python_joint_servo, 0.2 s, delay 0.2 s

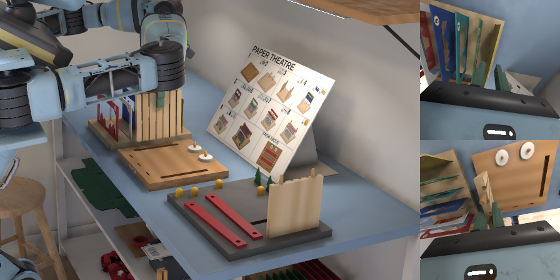R joints 127 -2 -87 77 95 -94 75, 490 84 937, 0 0 -100, 7 -100 0, 11. L joints 122 44 -83 83 90 -97 -47, 590 291 932, 1 0 -100, 100 7 1, 22. Torso joints 356. Base. Camera -74 -1633 1535, 36 86 -36, 93 -37 3
right.servo_j([2.210, -0.033, -1.524, 1.342, 1.661, -1.638, 1.309])
right.gripper.move(0.011)
left.servo_j([2.133, 0.764, -1.452, 1.449, 1.570, -1.701, -0.817])
left.gripper.move(0.022)
torso.move(0.356)
base.move(0.000, 0.000, 0.000)

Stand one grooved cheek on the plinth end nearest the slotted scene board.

right.servo_j([2.189, -0.050, -1.554, 1.337, 1.646, -1.601, 1.318])
right.gripper.move(0.000)
left.servo_j([2.134, 0.765, -1.451, 1.449, 1.571, -1.702, -0.817])
